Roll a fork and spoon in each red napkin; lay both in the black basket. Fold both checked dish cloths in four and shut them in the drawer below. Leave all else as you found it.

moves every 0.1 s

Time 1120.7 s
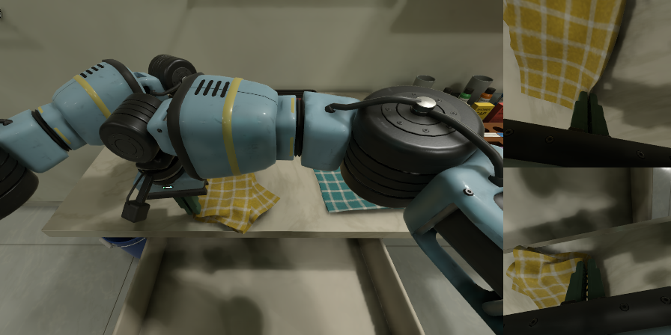C546 R476598317514599507401514501004e543538295 L476599355514599500401514500002e420551296 E500545

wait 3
L500500500
R500501501
hold
R500500500
hold
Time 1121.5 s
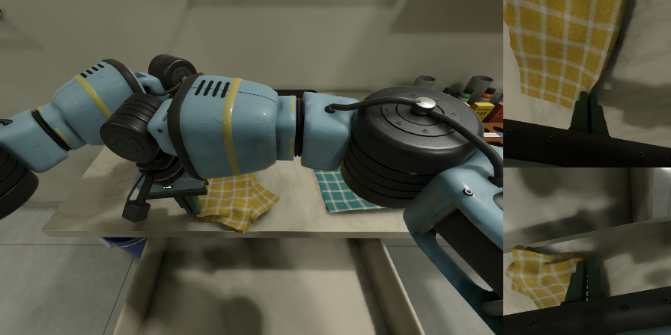C546 R476599317514599507401514500004e543538295 L476599355514599500401514500002e420551296 E500545

R500500500500501500510 L500500500500500500510
R500500500500501500506 L500500500500500500507
hold
R500500500500499500497
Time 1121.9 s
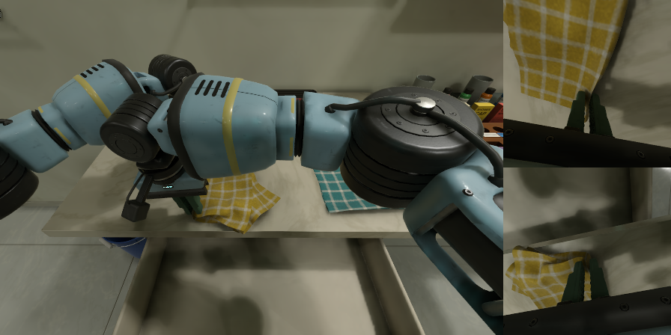C546 R476599317514599507401514501005e543538295 L476599355514599500401514500008e420551296 E500545

hold
R500500500500500500504
R500500500500500500513 L500500500500500500510
hold
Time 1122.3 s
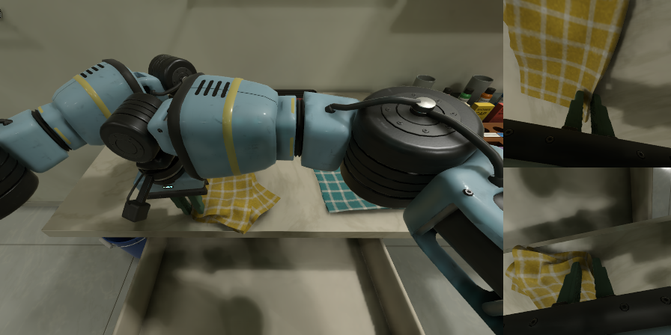C546 R476599317514599507401514501018e543538295 L476599355514599500401514500018e420551296 E500545

hold
hold
R499498500500500501508 L498498500500500501507
R496495500500500503500 L496495500500500503500
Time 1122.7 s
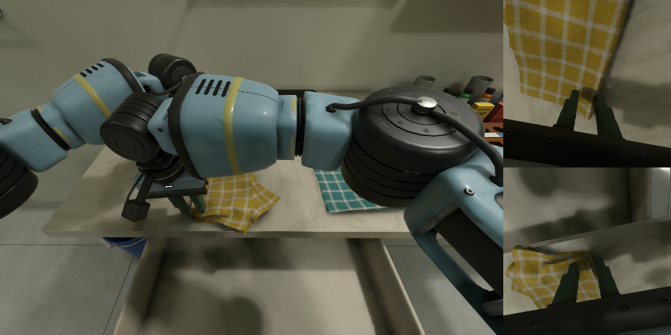C546 R475598317513599507401513501026e544538295 L476599355513599500401513500025e420551296 E500545

R496490500500500504503 L497490500500500504504
R501486500500500504500 L501486500500500505500
R505484501500500504504 L504484501500500505503
R506483501500500505500 L506483501500500505500
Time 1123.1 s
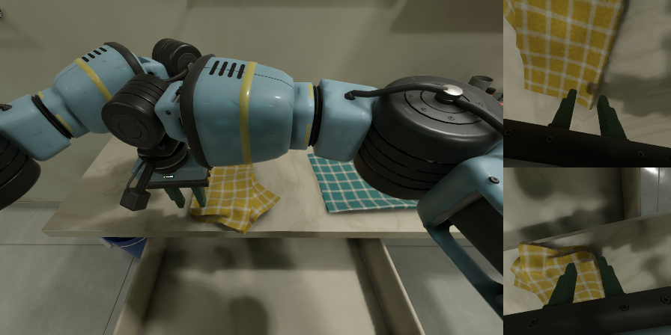C546 R476592317506600507400506500033e547536296 L476592356506600500400506500032e423546297 E500545

R505482501500500505503 L505483501500500504504
R505482501500500504500 L505482500500500504500
R508483500500499503500 L507483500500500504500
R512485500 L512484500
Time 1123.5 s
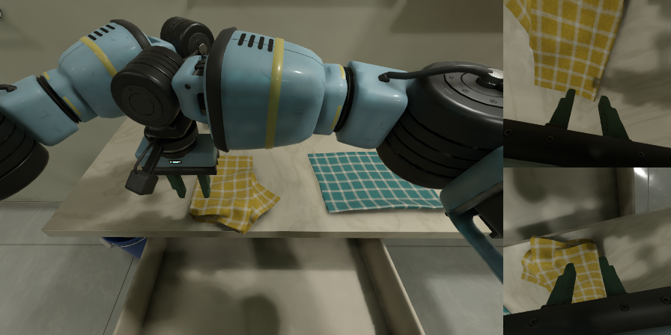C546 R479584317500600507400500500036e554533297 L479585356500600500400500500036e429541298 E500545

R515485500 L515485500
R515485500 L516485500
R515485500 L515485500
R515485500e515488499 L515484500
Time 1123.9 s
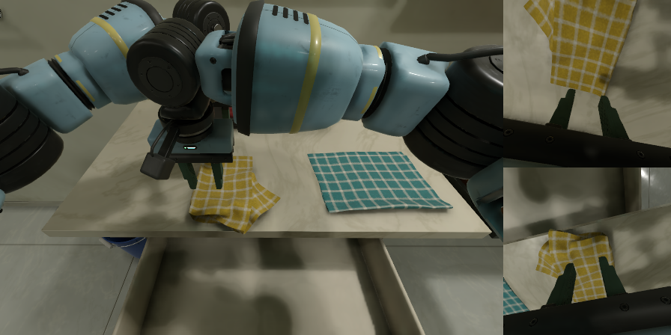C546 R485578317500600507400500500036e560530298 L486578356500600500400500500036e435537299 E500545

R511488500 L512488500
R506494500 L506495500
hold
hold
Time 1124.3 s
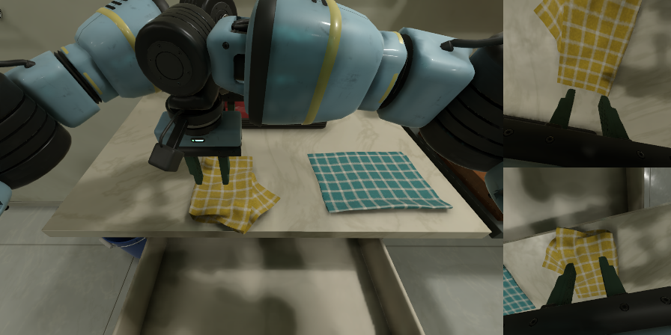C546 R488575317500600507400500500036e563527297 L488576356500600500400500500036e439535299 E500545

hold
B500499500
B500497500
B500494500
R500500500 B500492500
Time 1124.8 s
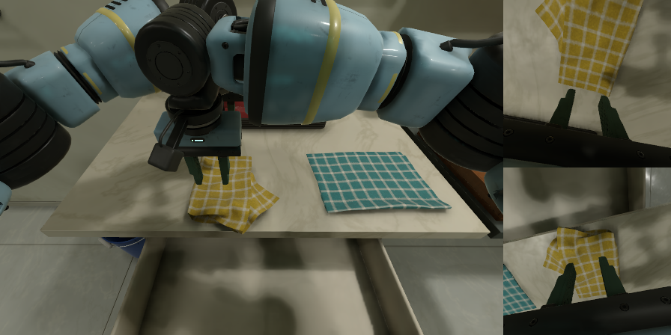C546 R488575317501600507400501500036e564527297 L488576356500600500400500500036e439536299 E500545

B500489500
B500486500
B500484500
B501481500
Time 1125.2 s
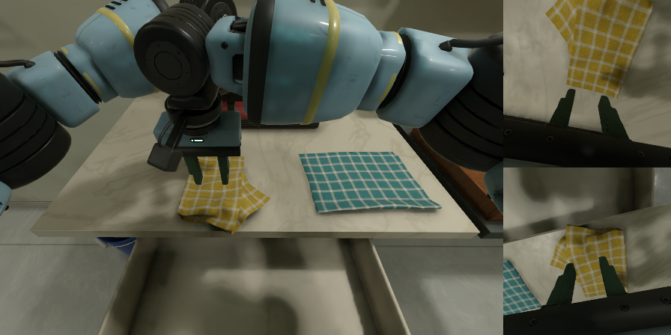C546 R488575317500600507400500500036e563527298 L488576356500600500400500500036e439536299 E500545

B501478500
B501476500
B500474500
B500472500
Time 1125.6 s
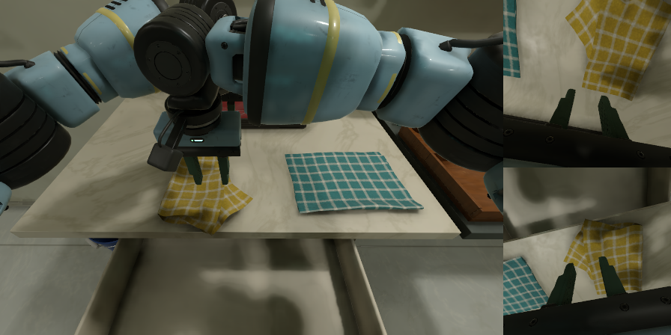C546 R488575317500600507400500500036e563527297 L488576356500600500400500500036e439536299 E500545

B500470500
B501469499
L500500500 B501467500
B501465500
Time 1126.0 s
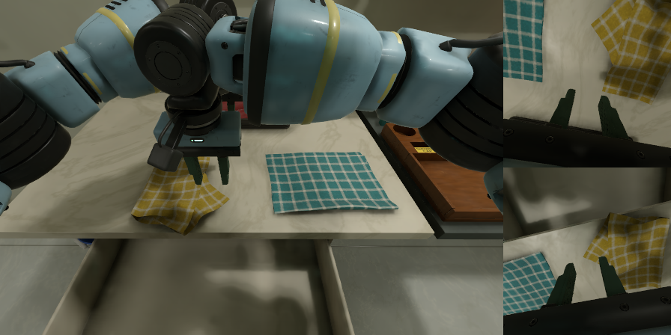C546 R488575317500600507400500500036e563527297 L488576356500600500400500500036e439536299 E500545

B500464500
B500463500
B501462500
B501461500
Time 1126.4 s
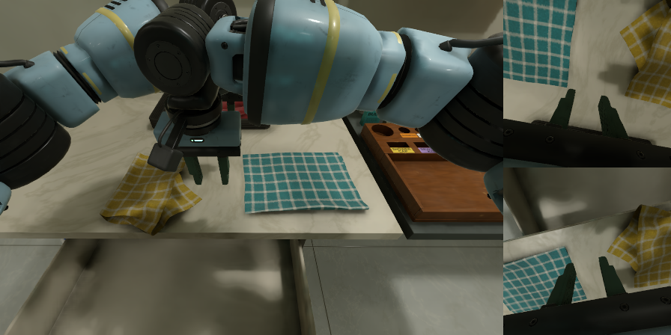C546 R488575317500600507400500500036e563527298 L488576356500600500400500500036e439536299 E500545

B501461500
B501460500
B501460499
B500460499
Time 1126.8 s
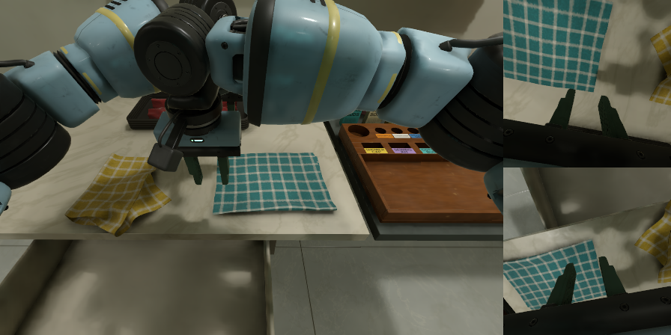C546 R488575317500600507400500500036e563527298 L488576356500600500400500500036e439536299 E500545

B500461500
B501462500
B501463500
B501463500
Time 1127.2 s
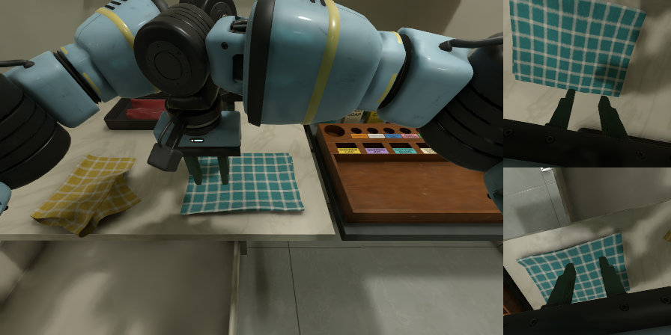C546 R488575317500600507400500500036e563527298 L488576356500600500400500500036e439536299 E500545

B501464500
B501465500
B500467500
B500468500
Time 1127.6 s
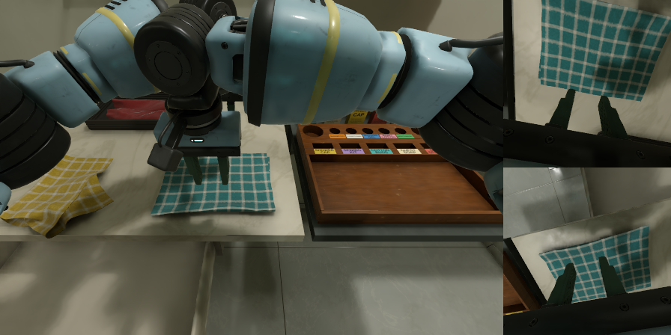C546 R488575317500600507400500500036e563527297 L488576356500600500400500500036e439536299 E500545

B501470500
B501473500
B500475500
B500477500
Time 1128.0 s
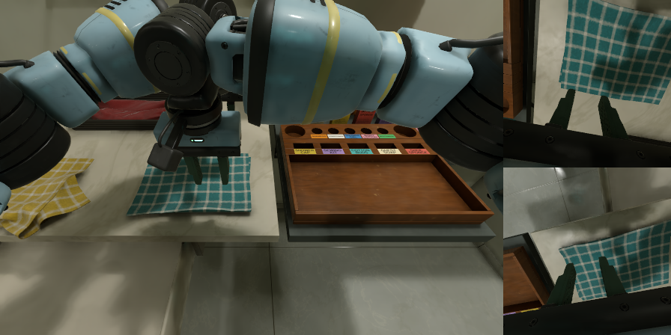C546 R488575317500600507400500500036e563527297 L488576356500600500400500500036e439535298 E500545

B500479500
B501482500
B501484500
B500487500
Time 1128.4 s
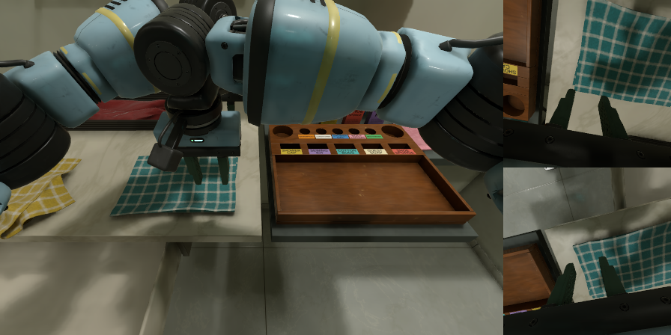C546 R488575317500600507400500500036e563527297 L488576356500600500400500500036e439535299 E500545

B500490500
B500493500
B500495500
hold
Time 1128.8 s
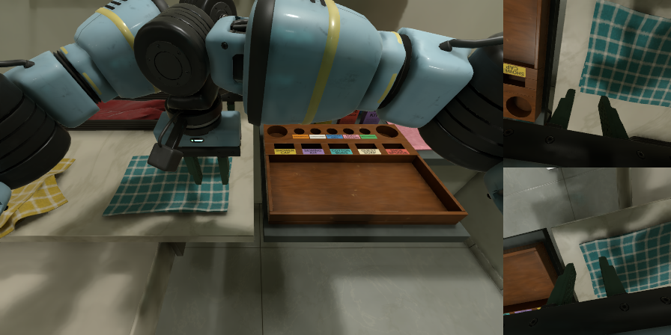C546 R488575317500600507400500500036e563527297 L488576356500600500400500500036e439536299 E500545

hold
hold
R500508500499500501500 L499509502500500501497
R501516500497500502497 L499518505
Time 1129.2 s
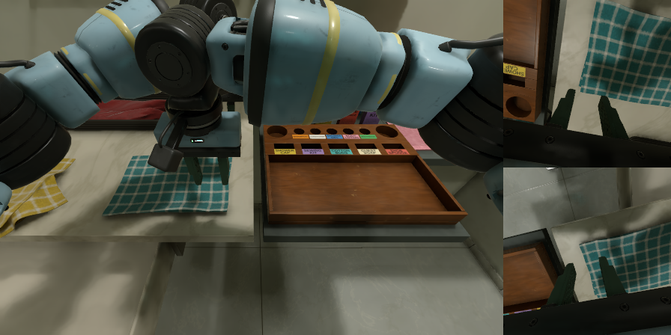C546 R488576317500600507400500500036e564528298 L488577356499600500400499500034e439536299 E500545

R502520501497500503500 L499522506500500502500
R501520501497500503497 L498521506
R501519500497500503500 L499520505500500501500
R501518500497500503500 L499520505500500501500
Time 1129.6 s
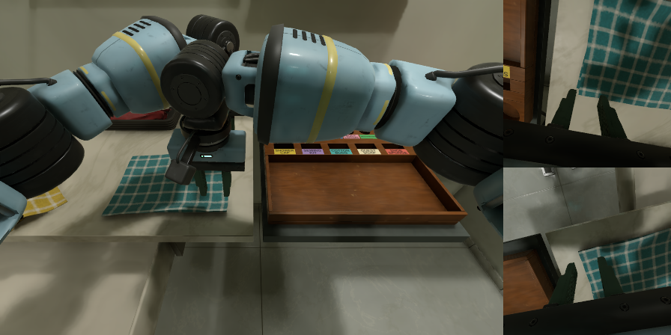C546 R488585317496600502400496500032e566534299 L487587359497600500400497500033e441540299 E500545

R501517500 L499519504
R500515500 L499518503
R500513500 L500517502
R500514500 L500516502
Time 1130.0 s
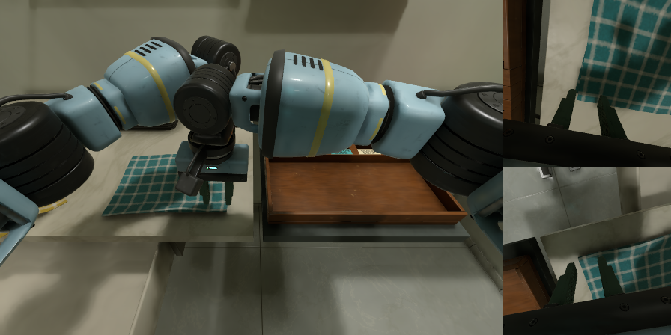C546 R488592317494600500400494500032e567539299 L487595360497600500400497500033e442544299 E500545

R500514500e501503500 L500516503
R500513500e501503500 L500515502
R500507500 L500509501
hold
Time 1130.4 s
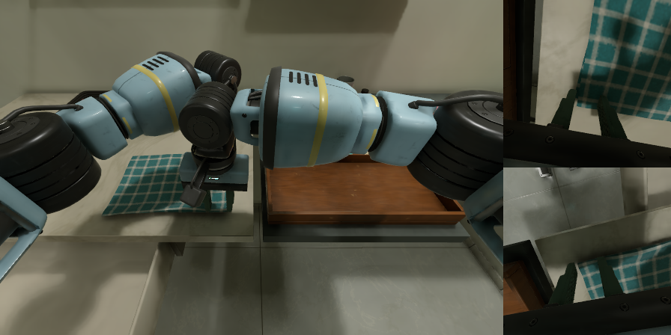C546 R488597317494600500400494500032e567541299 L487600361497600500400497500033e442547299 E500545

L500500500
R500500500
R500501500
R499505500 L500502500
R499509500 L500504500
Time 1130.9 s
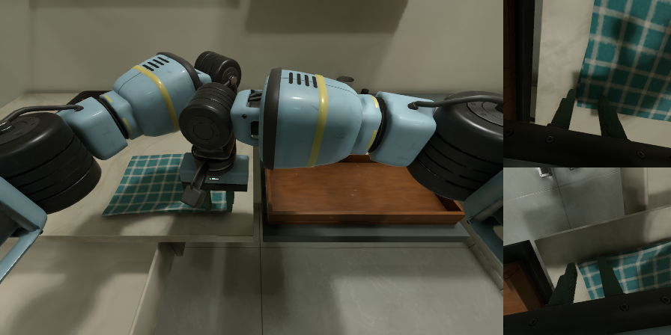C546 R488598317494600500400494500032e567541300 L487601361497600500400497500033e442547299 E500545

R499511500 L500505500
R499511500 L500504500
R499507500
L500501500
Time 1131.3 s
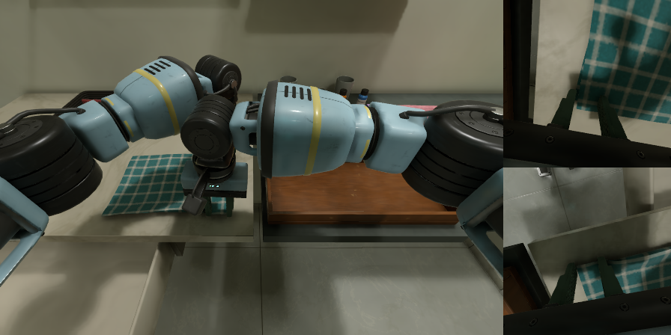C546 R488602317494600500400494500032e567543300 L487602361497600500400497500033e442548299 E500545

R500500500
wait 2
R500501500 L500501500
R500503500 L500503500
R500504500 L500504500
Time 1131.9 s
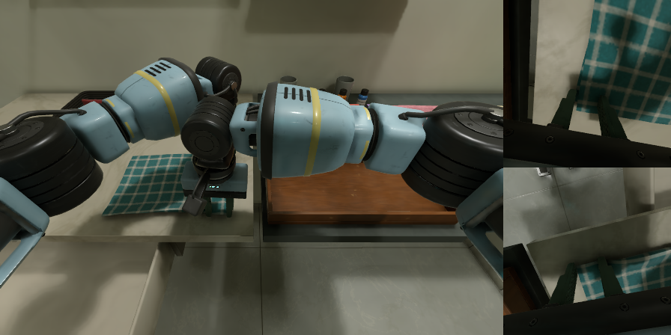C546 R488602318494600500400494500032e567544300 L487603361497600500400497500033e442549299 E500545

R500504500 L500504500
L500504500500500501497
hold
hold
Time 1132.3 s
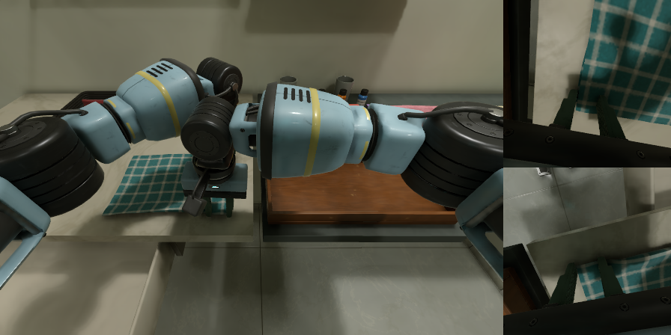C546 R488602318494600501400494500032e567544300 L487603361496600500400496500031e443549299 E500545

R500503500
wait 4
R501502500499500500500 L499502501499499500500
R501502500499500500495 L499502501499499500497
R500503501499500501500 L498502501
R498503500499500501494 L498503500500500500495
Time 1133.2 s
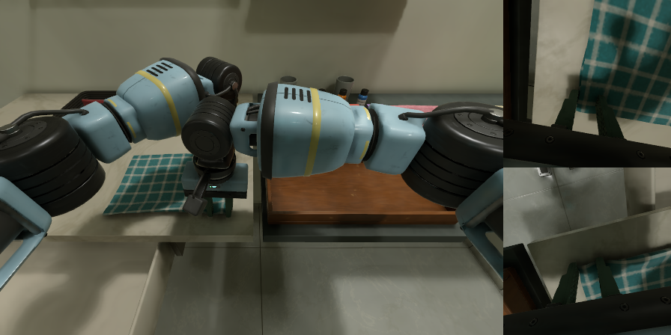C546 R488602318494600500400494500027e567544300 L487603361496600500400496499028e443548299 E500545

R498503500500500501497 L498503500
R498503500500500501494 L497504500500500501497
R498503500
R498503500499500501497 L497504500499500501497
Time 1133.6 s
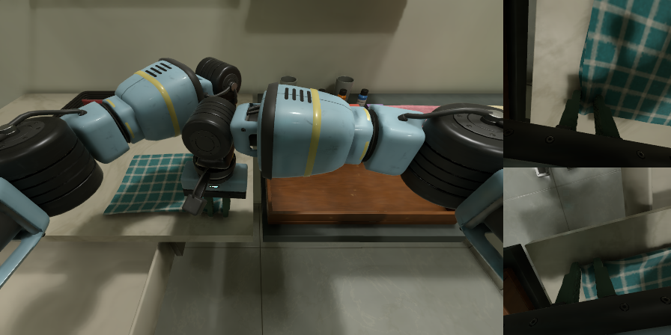C546 R487602318493600500400493500020e567544300 L486603361495600500400495499021e442549299 E500545

R498504500
R498504500500500501500 L498504500500500501497
R498503500500500501500 L497504500
R498503500500500501497
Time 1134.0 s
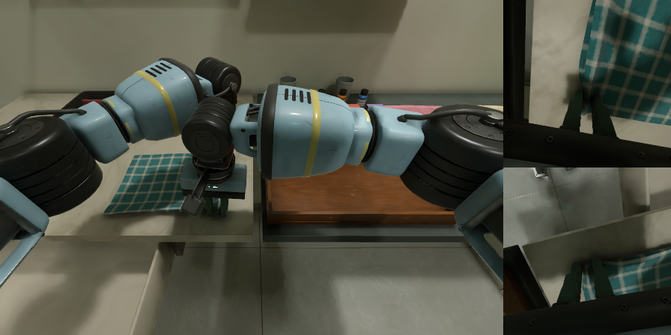C546 R487602318491600500400491500018e567545300 L486603361494600500400494500015e442548299 E500545

R498503500500500501497 L497504501499500501500
R498503501500500502496 L497504501499500502496
R497503501 L497504500
R497503501499500502497 L497504500500500501497
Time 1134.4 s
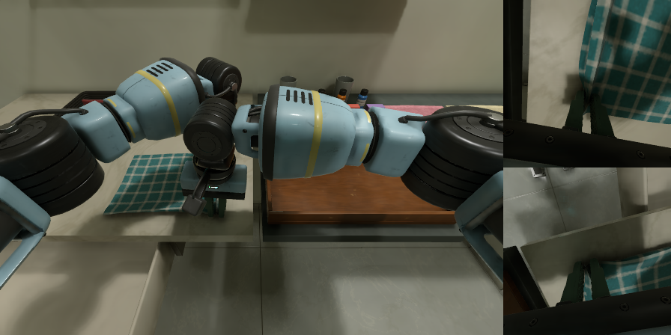C546 R486603318490599500401490500012e567545300 L485603361493600500400493500011e443548300 E500545

hold
R497503500500500502497 L497504501500500501497
R495503500 L495504501
L495504500
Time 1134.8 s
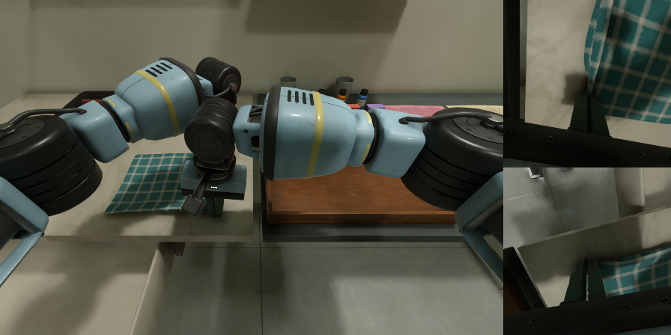C546 R485603318488599500401488500005e567546300 L484603361492600500400492500003e442548300 E500545

R496503500
R497502500500499500497 L498504500499499500497
R498502500500499500504
R499502500499500500504
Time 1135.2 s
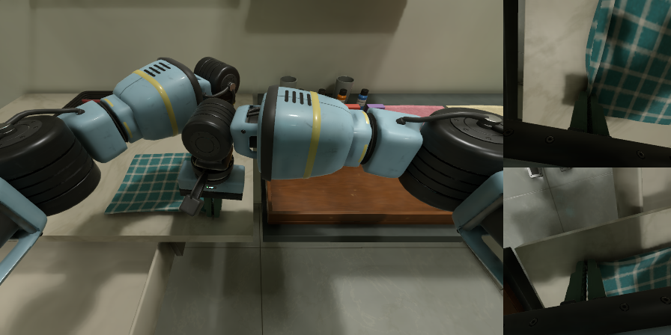C546 R485603318488599500401488500005e567546300 L484603361492600500400492499003e442548299 E500545

L499504501500500501504
hold
hold
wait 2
R500499500500499499500 L498501501500500499500
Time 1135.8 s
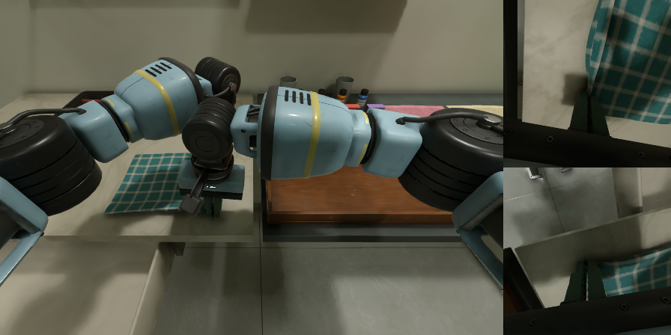C546 R485603318488599499401488500005e567546300 L484603361491600500400491499003e442548299 E500545

R499496500500499498500 L498498501
R499494500500500498500 L498495500500501499500
R499492500501500498500 L499492500500501499500
R498488500501500497500 L498487500500500498500
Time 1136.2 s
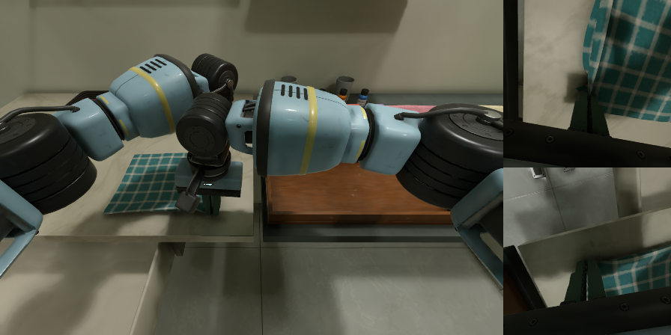C546 R484600317490600500400490499005e565544299 L483601361493600500400493500003e441547299 E500545

R497484500500500496500 L497483500500500497500
R495482500500500496500 L495482500500500497500
R495481499500500496500 L495482499500500497500
R496482499500500496500 L496482499500500497500
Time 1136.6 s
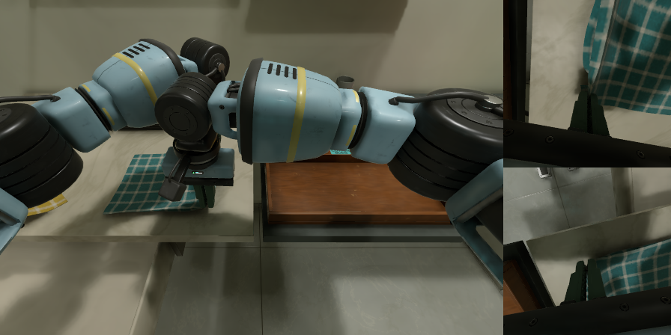C546 R483593317496600500400496500005e560539299 L481594361497600500400497500003e437544299 E500545

R496483500500500496500 L497483500500500497500
R497490500 L498490500
hold
L500500500
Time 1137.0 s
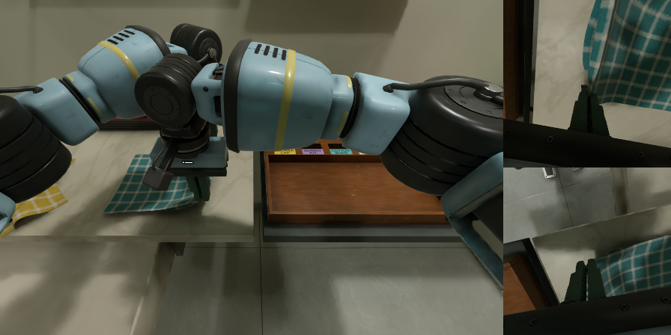C546 R481588317500600500400500500005e557536298 L481589361500600500400500500003e435542299 E500545

hold
L499501500
R502505500 L496506500
R504511500 L492511501
R505513500e506504501 L490513501
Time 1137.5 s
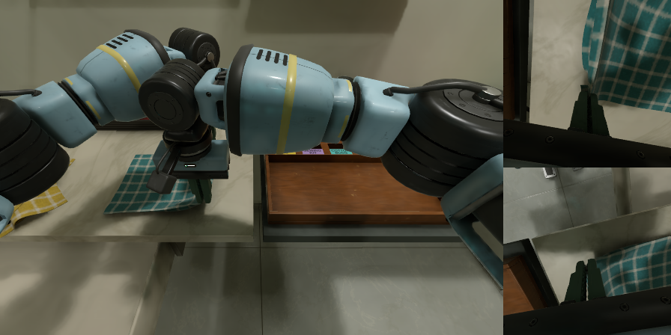C546 R482590317500600500400500499005e558538299 L479591361500600500400500500003e434543299 E500545

R505513500e505503501 L490513501
R504513500500500502500 L493512501
R503515499499500504500 L497512500
R504515499499500504500 L498512501
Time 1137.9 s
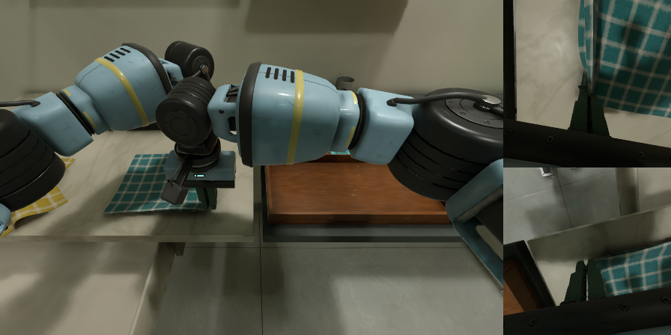C546 R484596318497600500400497500005e561540299 L476597361500600499400500500003e431546298 E500545

R503514499500500504500 L498512501
R502509499 L499508501
hold
hold
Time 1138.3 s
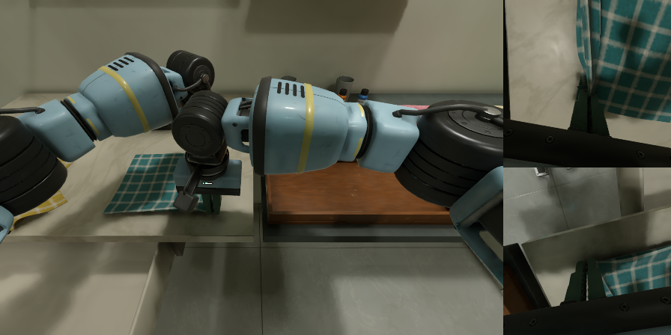C546 R485600318493600501400493500005e564543299 L476600361500600499400500500003e431548298 E500545

hold
R496491498499500498500 L501492501
R492483498499500496500 L504484500
R490479498500500496500 L505481499
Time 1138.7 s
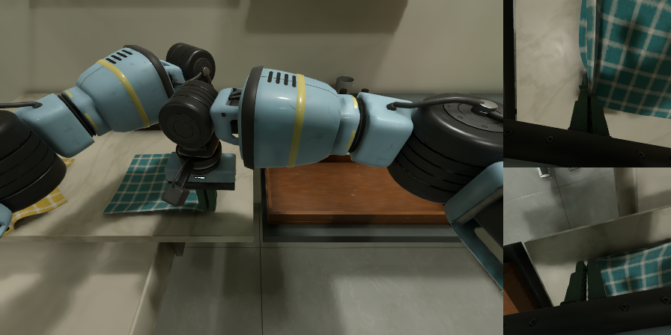C546 R483595317497600500400497500005e561541299 L477596360500600500400500500003e431546298 E500545

R491479499500500496500 L505481499
R493479500500500497500 L503481499
R494480499 L500481499
R495481498e493488498 L497481498
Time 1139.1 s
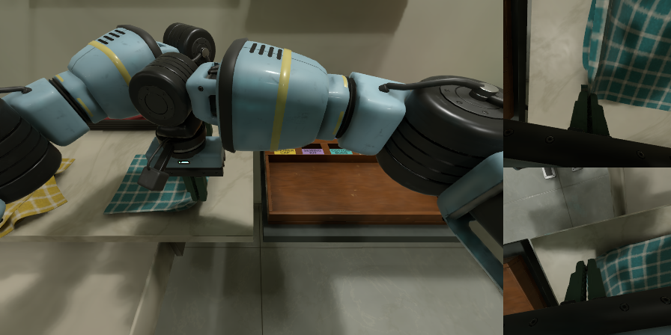C546 R480587317500600500400500500005e555536298 L477588360500600500400500500003e432542299 E500545

R495482498e496486497 L497481498
R496482499 L497481498
R496481499 L498482498
R495482498 L497483498
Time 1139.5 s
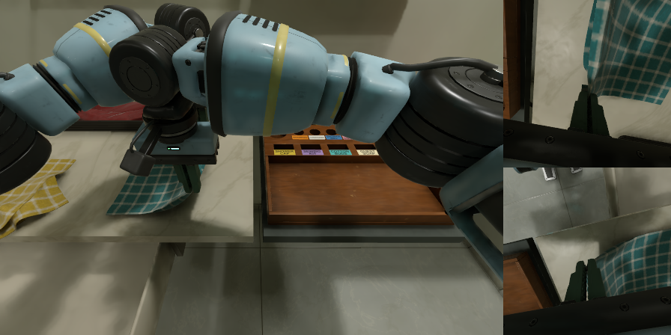C546 R478579316500600500400500500005e553532297 L476580359500600500400500500003e431538298 E500545

R495483498 L497482499
R498490499 L498489499
hold
hold
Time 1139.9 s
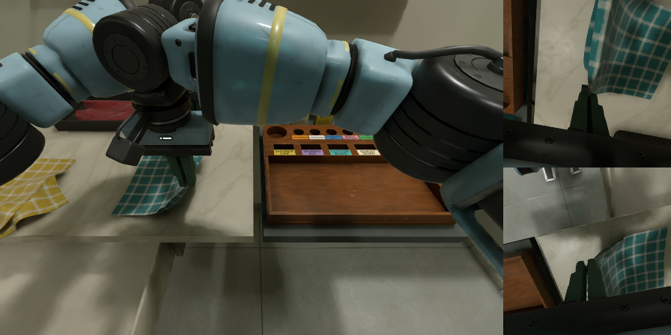C546 R477576316500600500400500500005e552529296 L475576359500600500400500500003e431536298 E500545

R500500500
hold
R500499499 L500499500
R500493499 L500493499
R500486498 L499486497
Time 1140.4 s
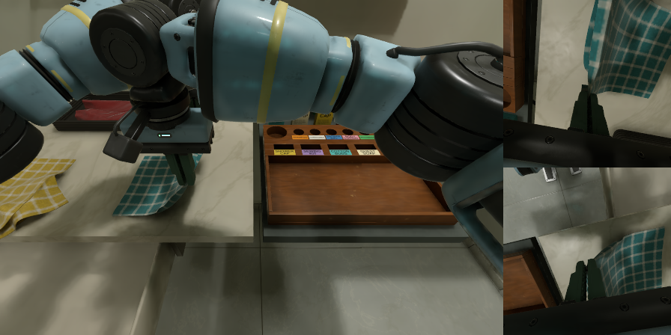C546 R477573316500600500400500500005e552529296 L476574359500600500400500500003e431535298 E500545

R499483497 L499482496
R499482496 L499483496
R500482496 L500483497
R500483497 L500483497
